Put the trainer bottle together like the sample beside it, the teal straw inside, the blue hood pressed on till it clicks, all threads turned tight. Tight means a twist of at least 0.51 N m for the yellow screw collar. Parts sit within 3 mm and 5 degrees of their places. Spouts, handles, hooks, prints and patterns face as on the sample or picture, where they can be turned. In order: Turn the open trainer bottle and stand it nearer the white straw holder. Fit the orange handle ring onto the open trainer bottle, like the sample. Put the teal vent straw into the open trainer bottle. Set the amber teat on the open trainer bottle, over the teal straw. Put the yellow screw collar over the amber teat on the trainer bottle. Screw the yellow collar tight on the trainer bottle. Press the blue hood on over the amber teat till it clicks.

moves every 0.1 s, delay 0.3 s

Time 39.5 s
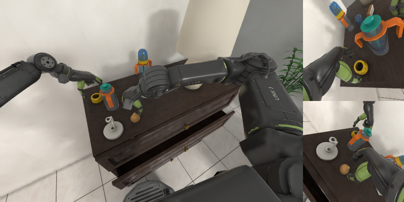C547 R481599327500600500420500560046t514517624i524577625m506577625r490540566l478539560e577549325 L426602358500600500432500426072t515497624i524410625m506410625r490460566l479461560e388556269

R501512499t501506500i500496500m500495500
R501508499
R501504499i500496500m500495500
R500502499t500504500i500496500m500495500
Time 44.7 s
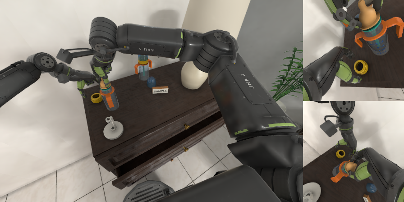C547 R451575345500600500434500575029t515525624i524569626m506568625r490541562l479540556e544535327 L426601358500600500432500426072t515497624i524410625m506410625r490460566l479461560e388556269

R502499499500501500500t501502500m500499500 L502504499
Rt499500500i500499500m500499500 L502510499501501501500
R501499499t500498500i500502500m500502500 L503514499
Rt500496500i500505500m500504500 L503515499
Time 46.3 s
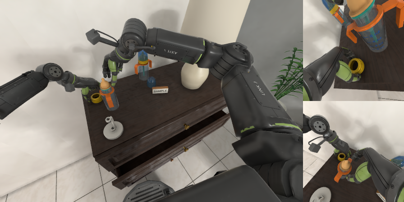C547 R458573347467592480447500585060t515510624i524584626m506584626r491540566l478539560e560544328 L427611358500600500432500427055t515490624i524420625m506421625r490460566l479461560e388560269

R516524503492507516500 Lm499517495r500500497l501500497
R515526503492507516500 Lt503463491i498520497m500518495r500500497l501499498
R513529503493507516500 Li498520496m500518495r500500497l501499498
R511533502494507516500 L500499499r500500497l500500498
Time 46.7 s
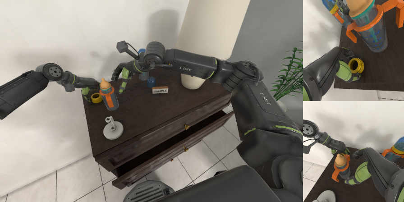C547 R464582349444579473457500590081t515499624i524595626m506595626r491540566l478539560e575557326 L427611358499600500432500427050t515486624i524421625m506421625r490460563l479461557e388560269

R508537501495505513500
R505537500497503509500 Lt503463490r500500497l500500498
R502525500499502505500
R500512499
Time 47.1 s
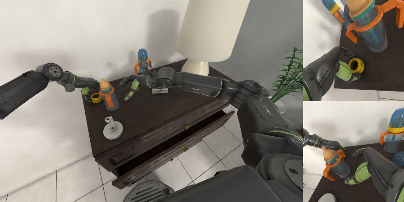C547 R468595351425560473466500594082t515498625i524595626m506595626r491540566l478539560e586571319 L426611358499600500432500427050t515487624i524422625m506422625r491460560l479460554e388560269

R499504498 Lt504463490r499499499l500499499
hold
R500499499
Lr500499499l500499499
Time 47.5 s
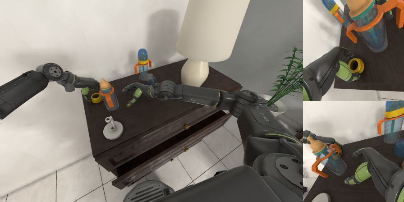C547 R469605351420554474468500595082t515498625i524595626m506595626r491540566l478539560e588580315 L426611358499600500432500427050t514486624i524422625m506422625r491460558l479460552e388560269

hold
hold
Lr500498499
hold
R499499499
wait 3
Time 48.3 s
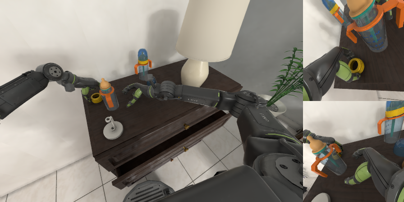C547 R469605351420554474468500595082t515498625i524595626m506595626r491540566l478539560e588580315 L426611358499600500432500427050t515486624i524422625m506422625r490457556l478458551e388561269

R495500497 L500496499t505458487i497522495m500520494
R489502494 L500491499500499500500t505457486i497523495
R482505492e484508504 L501480498500497500500
R478506491 L503469497500494500500m500521494
R476506490 L506461496500488500500
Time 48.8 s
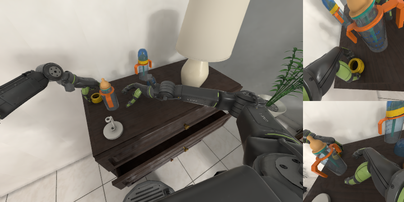C547 R468605351420555474468500595082t515498625i524595626m506595626r491540566l478539560e586580316 L426610358499600500431500427050t515486624i524422625m506422625r490457556l478458551e388560269

R477505491499501500500 L509458494500484500500e496474495
R480501493 L512458492500482500500e497470494
R485499494500500500500t500504500i500496500m500496500 L514461491500481500500
R490499495 L515464491500481500500
